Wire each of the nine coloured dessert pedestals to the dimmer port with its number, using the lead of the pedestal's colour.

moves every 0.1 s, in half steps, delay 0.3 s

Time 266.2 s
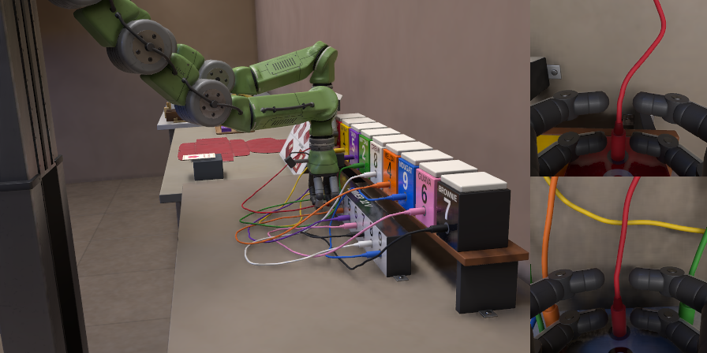C514 R532607586500600500491500600024t518479631i518520631m482520631r482481631e466534545 L540583652500600500489500599025t518521630i518480630m482480630r482520630e466528630

R466438491i500499500 L427458490
R448432484 L405466487
R432436477500498503500t500497500i500503500m500503500r500497500 L393476489t500503500i500497500m500497500r500503500
R423448465t500491500i500508500m500509500r500491500 L387484488t500509500i500491500m500491500r500509500
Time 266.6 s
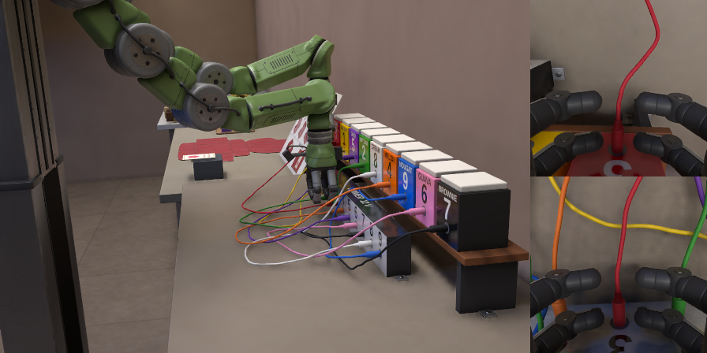C514 R529600585501600500491500600024t518480631i518520630m482520631r482480631e462538543 L534577652500600500488500599024t518520630i518480631m482480630r482520630e459533629

R422458454498498501500t500489500i500511500m500511500r500489500 L392486487t500511501i500489500m500489500r500511500
R422468447498498501500 L416490489
R426474449 L440494491
R443484458500498503500 L469498496
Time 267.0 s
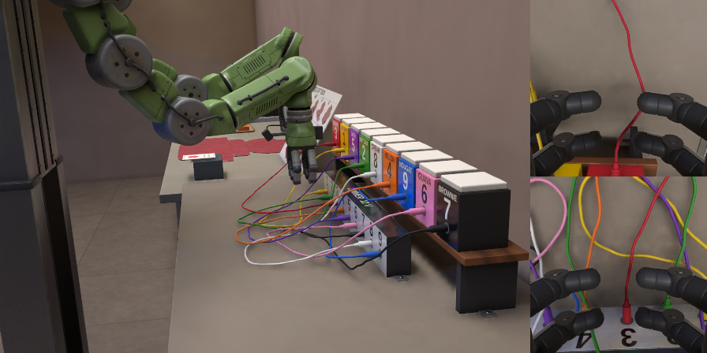C514 R515588579501600500490500600033t518475631i518524631m482524631r482476631e450545536 L511572649501600500488500599033t518525631i518476631m482476630r482525631e440538624

R463490471 Lt500500499
R481496485e483490488 Le493478498
L499500498
hold
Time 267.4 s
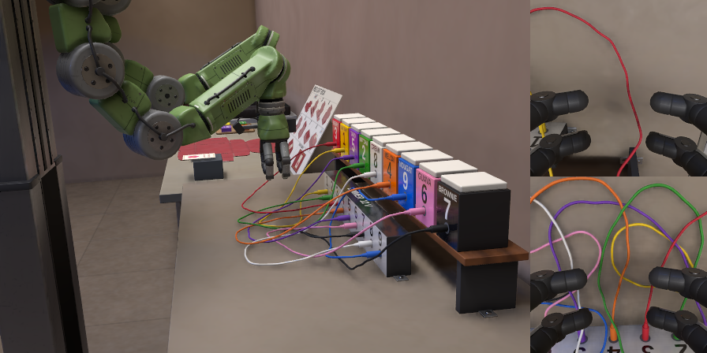C514 R501582569501600501489499599046t518469631i518531631m482531631r482470631e440547529 L501571648501600500488500599046t518531631i518469631m482469630r482531631e433536622

hold
hold
hold
hold
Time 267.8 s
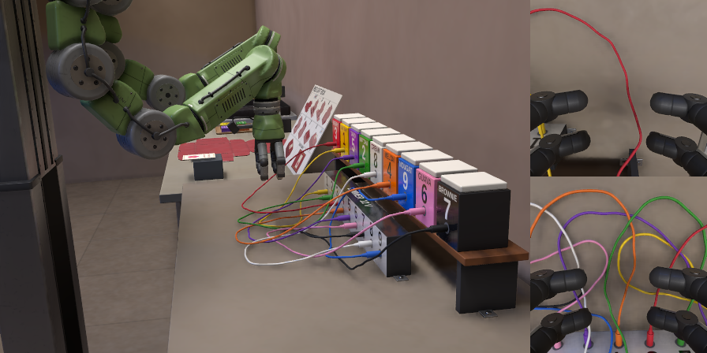C514 R500582568500600500489500599046t518469631i518531631m482531631r482469631e439546528 L501571648500600500488500599046t518531630i518469631m482469630r482531631e433536622

hold
R498500497
R498500497
hold
hold
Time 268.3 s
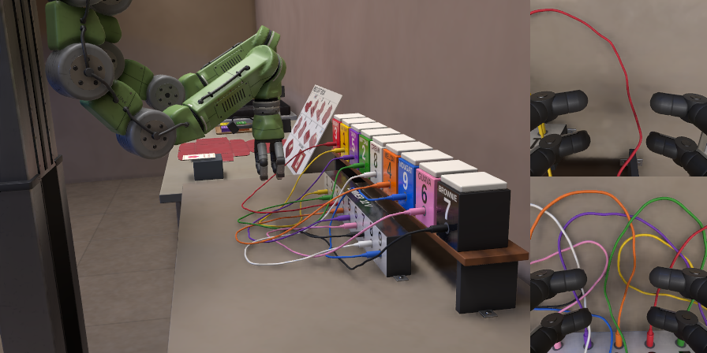C514 R500582568500600500489500599046t518469631i518531631m482531631r482469631e439546528 L501571648500600500488500599046t518531630i518469631m482469630r482531631e433536622

R517504499t500504500i500494500m500494500r500506500
R538512501t500509500i500489500m500489500r500511500
R558522503t500513500i500488500m500488500r500512500
R574528504t500511500i500489500m500489500r500507500
R578534503i500495500m500495500r500505500
